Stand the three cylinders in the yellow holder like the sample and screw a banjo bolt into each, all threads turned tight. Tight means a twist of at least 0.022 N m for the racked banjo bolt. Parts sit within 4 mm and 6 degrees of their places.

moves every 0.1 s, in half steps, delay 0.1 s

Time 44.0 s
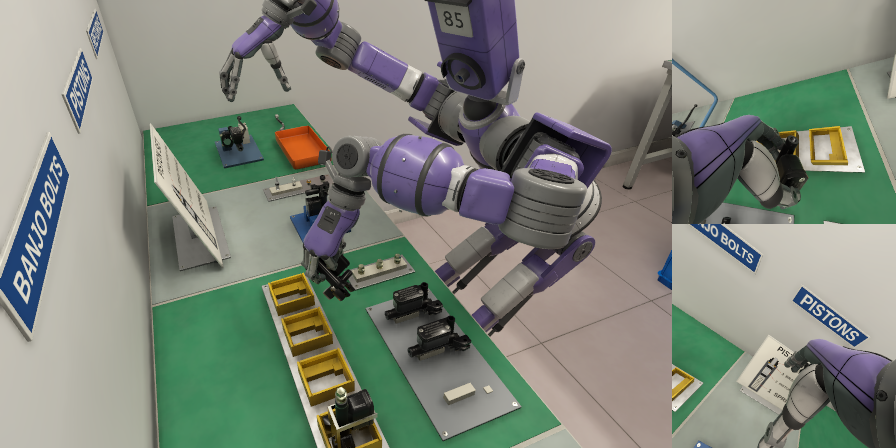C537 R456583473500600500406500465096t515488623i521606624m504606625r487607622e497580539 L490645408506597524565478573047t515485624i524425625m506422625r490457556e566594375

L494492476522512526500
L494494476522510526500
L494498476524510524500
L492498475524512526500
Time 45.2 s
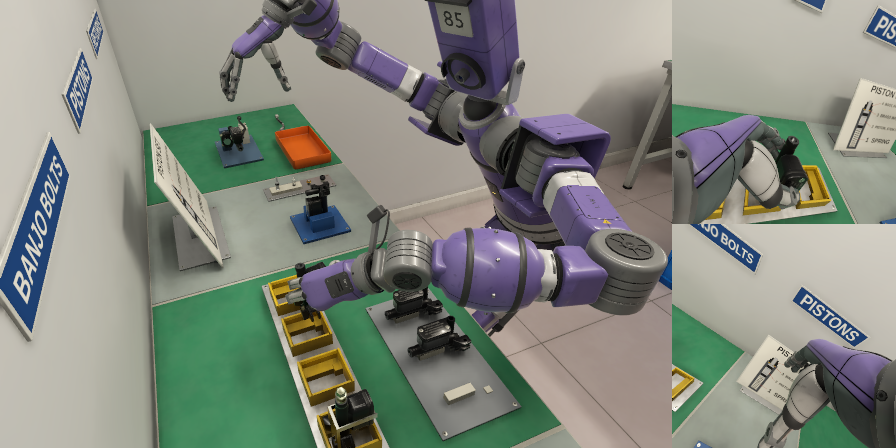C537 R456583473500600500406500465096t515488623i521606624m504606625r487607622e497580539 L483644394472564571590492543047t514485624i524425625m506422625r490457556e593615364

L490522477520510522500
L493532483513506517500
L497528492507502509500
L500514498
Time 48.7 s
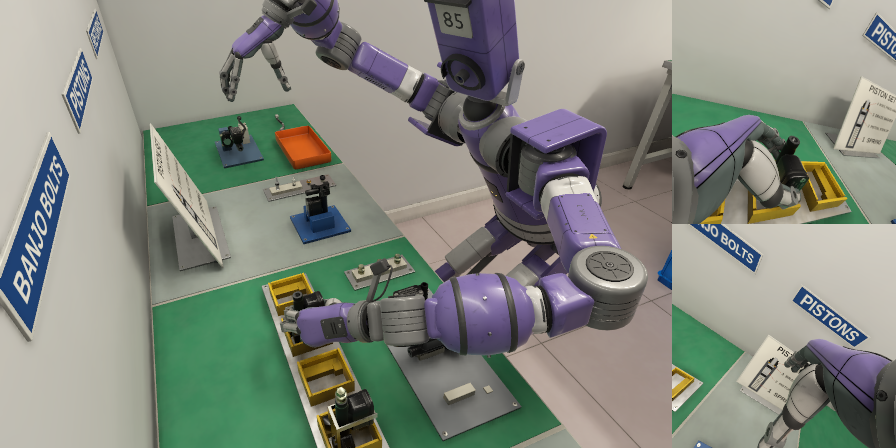C537 R456583473500600500406500465096t515488623i521606624m504606625r487607622e497580539 L480658391470557577593498537047t515486624i524425625m507423625r490457556e591623365

L500504500
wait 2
Lt502482497i499509498m499509498
Lt500496500i500502500m500502500
L500498500t500501500i500499500m500499500
Lt500501500i500498500m501498500
L502496498t500501500i500498500m500498500
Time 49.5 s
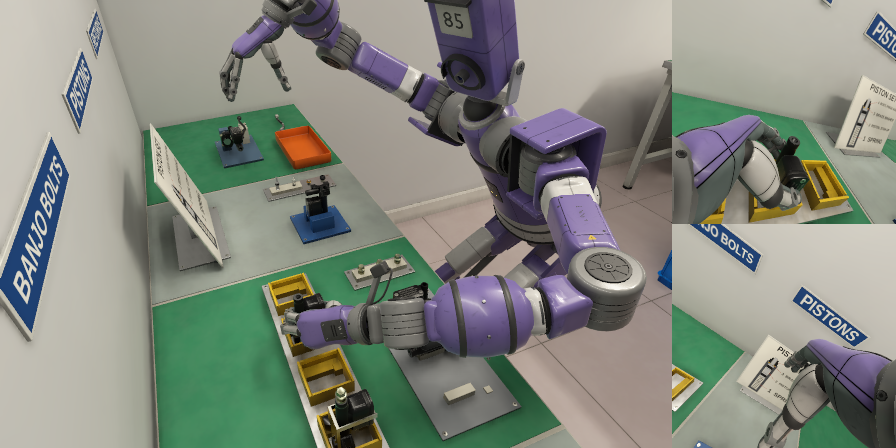C537 R456583473500600500406500465096t515488623i521606624m504606625r487607622e497580539 L480659390470557577593498537050t514488624i524425625m507422625r490457556e591623365

L502494496t501502500i500497500m500498500
L505490490t501505500i500492500m500494500r500501502
L508484481i500492500m500494500r500501505
L515466469500502500500t500503500r500502508
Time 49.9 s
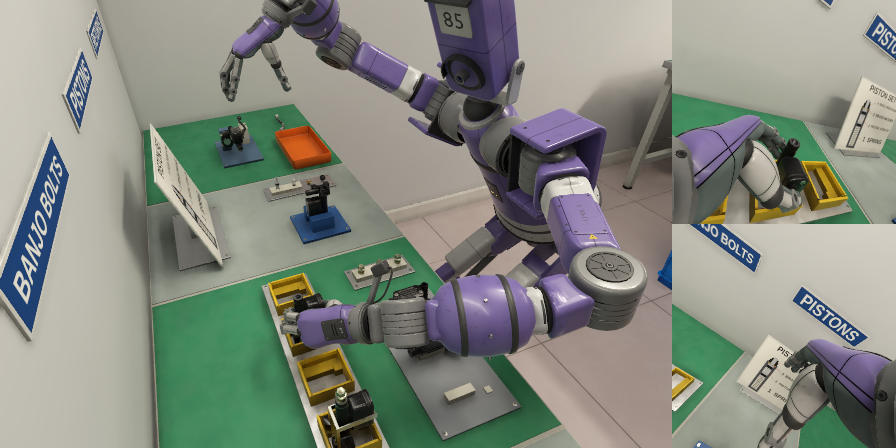C537 R456583473500600500406500465096t515488623i521606624m504606625r487607622e497580539 L481658390470557577593498537056t515490624i524421625m507419625r490458556e592623365

L525452464498508500500t500501500m499498500
L534446477496520502500t500499500r500501505
L540450497494530504500t500499500
L541460513494534504500
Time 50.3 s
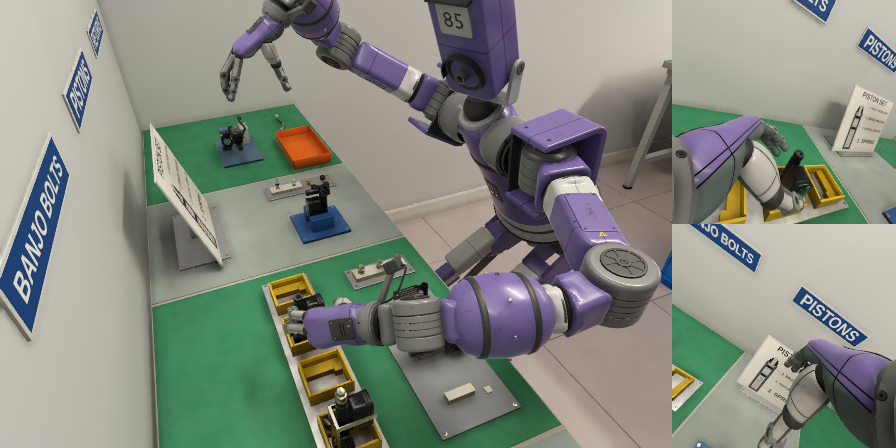C537 R456583473500600500406500465096t515488623i521606624m504606625r487607622e497580539 L486649383475558578595499531064t515493624i524415625m506414625r490460564e595621364

L538468521494536502500
L534472527494536502500
L531474532494536502500
L527478538494536502500e484488501
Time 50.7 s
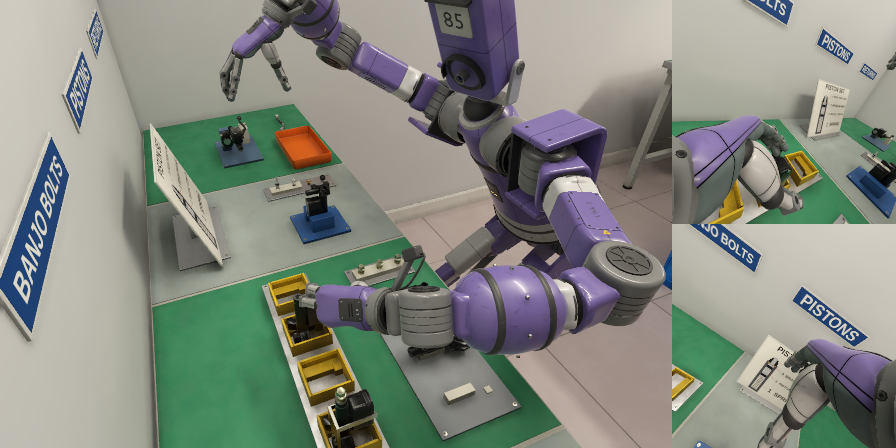C537 R456583473500600500406500465096t515488623i521606624m504606625r487607622e497580539 L495642387494561579600502506063t515492624i524415625m506414625r490460566e594620364

L522482544494536504500
L514486551492536505500
L511492557492536503500
L505496564494534502500
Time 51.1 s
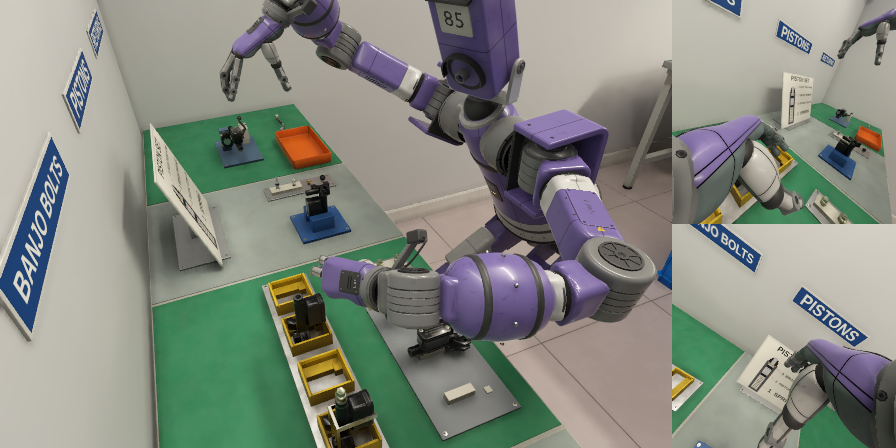C537 R456583473500600500406500465096t515488623i521606624m504606625r487607622e497580539 L501638397513565575598505479063t515492624i524415625m506414625r490460566e590618365

L500498572494534502500
L494502577494534502500
L493506581494536504500e443494513
L493506581494534504500
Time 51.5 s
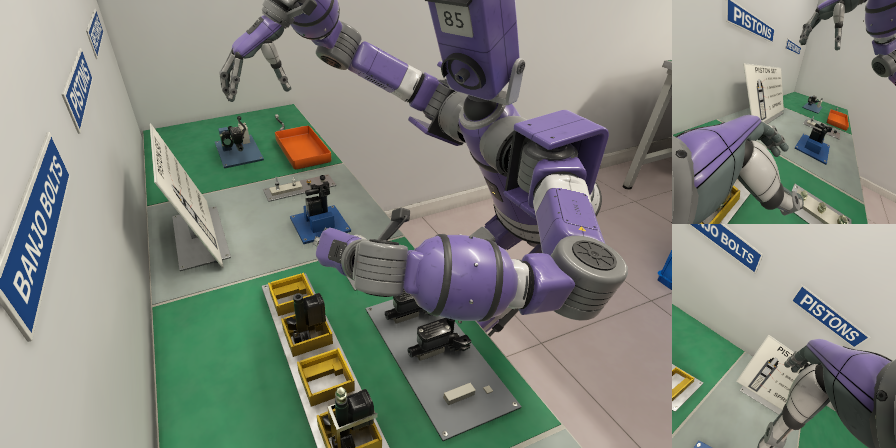C537 R456583473500600500406500465096t515488623i521606624m504606625r487607622e497580539 L502638411530569566589505454063t515492624i524415625m506414625r490460566e581619366

L493504583492534503500
L493504583492534503500
L491506583494536504500
L491506581494534504500
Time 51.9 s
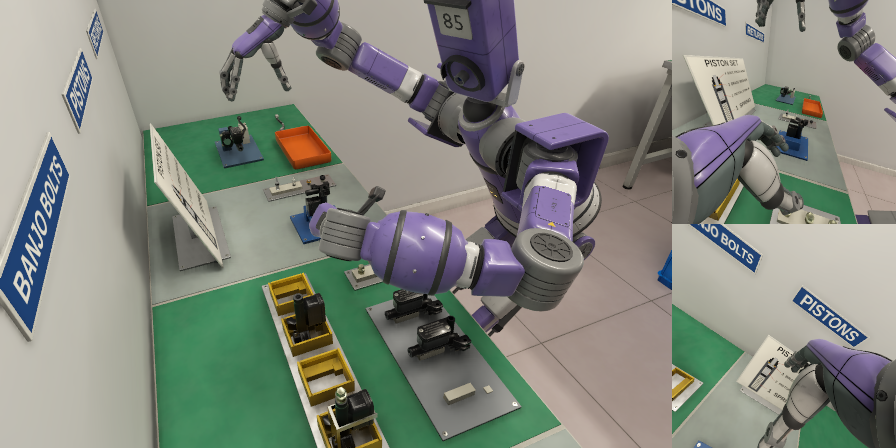C537 R456583473500600500406500465096t515488623i521606624m504606625r487607622e497580539 L501639426542572554576505435063t515492624i524415625m506414625r490460566e567618371

L493506583494534504500e433492540
L495504581494534502500e434488546
L493504581494534502500e428492554
L494508577492532503500e438496553
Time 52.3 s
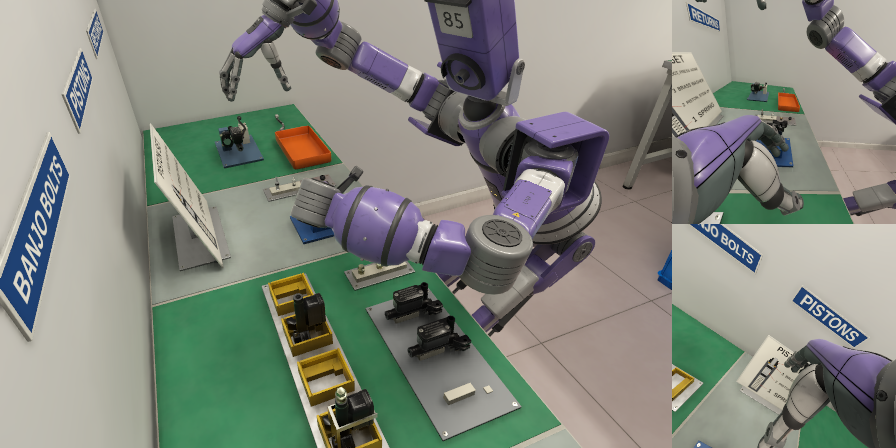C537 R456583473500600500406500465096t515488623i521606624m504606625r487607622e497580539 L500640445553576537554503416063t515492624i524415625m506414625r490460566e553617380

L495506567494528504500e450494548
L497502540498516502500
L499500514
L500498500500500500500
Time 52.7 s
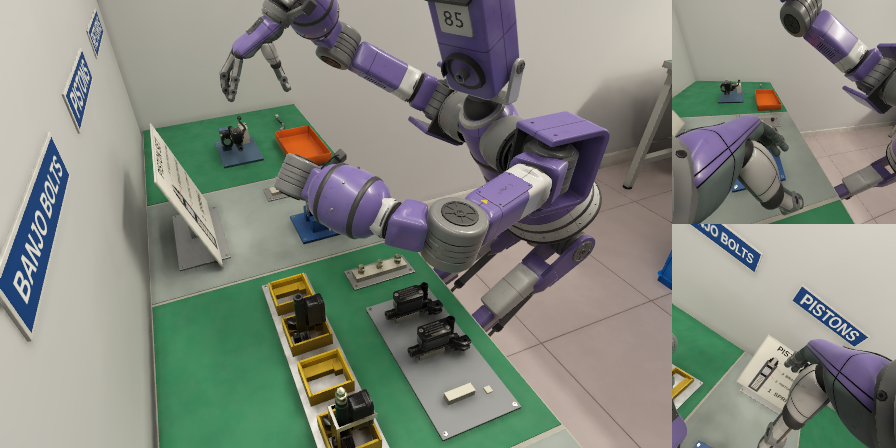C537 R456584473500600500406500465096t515488623i521606624m504606625r487607622e497580539 L499641458558579523536500407063t515492624i524415625m506414625r490460566e541616390

hold
hold
B500502500
B500505500
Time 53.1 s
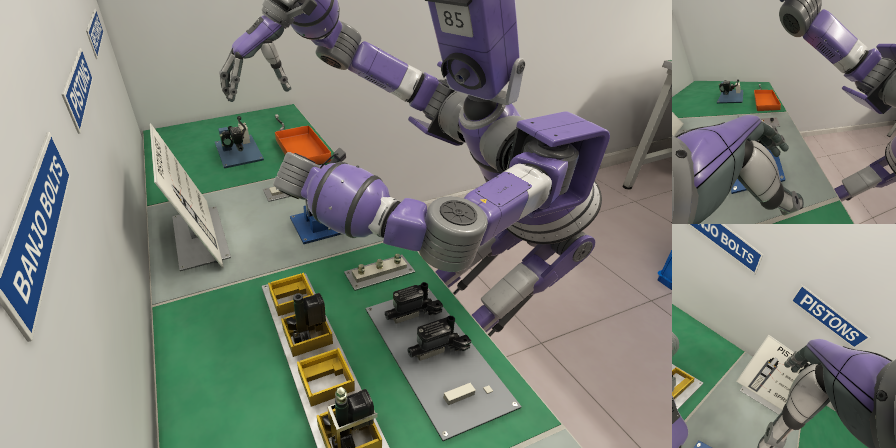C537 R456583473500600500406500465096t515488623i521606624m504606625r487607622e497580539 L499641459558578522536500407063t515492624i524415625m506414625r490460566e541616390

B500509500
B500513500
B500517501
B500521501
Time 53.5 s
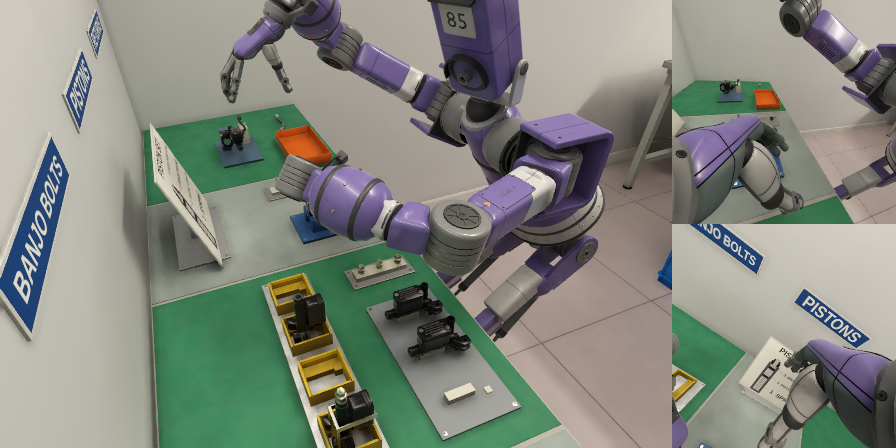C537 R457583470500600500406500465096t515488623i521606624m504606625r487607622e498580536 L500641456558578522536500407063t515492624i524415625m506414625r490460566e542616387

B500523501
B500526500
B500528501
B500532501
